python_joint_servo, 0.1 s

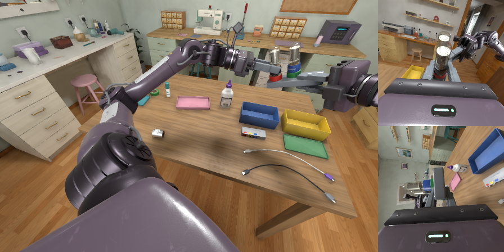R joints 90 14 -71 72 -39 16 157, 610 194 331, 20 93 -31, 14 -34 -93, 20. L joints 34 72 -11 98 -40 35 -100, 588 279 348, 57 -82 -8, -81 -57 13, 31. Torso joints 611. Camera 105 69 544, 41 57 -71, 81 -59 0
right.servo_j([1.575, 0.250, -1.241, 1.265, -0.676, 0.279, 2.732])
right.gripper.move(0.020)
left.servo_j([0.598, 1.259, -0.186, 1.719, -0.700, 0.612, -1.742])
left.gripper.move(0.031)
torso.move(0.611)

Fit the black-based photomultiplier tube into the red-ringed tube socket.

right.servo_j([1.551, 0.252, -1.219, 1.276, -0.638, 0.285, 2.734])
right.gripper.move(0.000)
left.servo_j([0.587, 1.276, -0.195, 1.750, -0.687, 0.568, -1.769])
left.gripper.move(0.000)
